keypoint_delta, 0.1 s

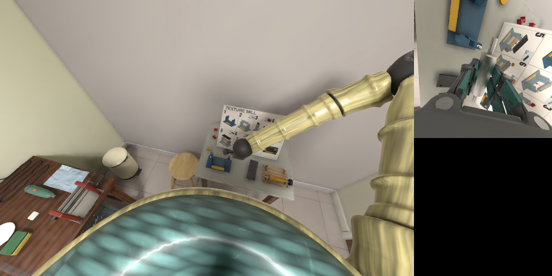R 181 697 437, 12 89 45, 21 -46 86, 28. Camera 863, 0 78 62, 100 0 0

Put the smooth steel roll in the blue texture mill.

R447506505504495512501501497
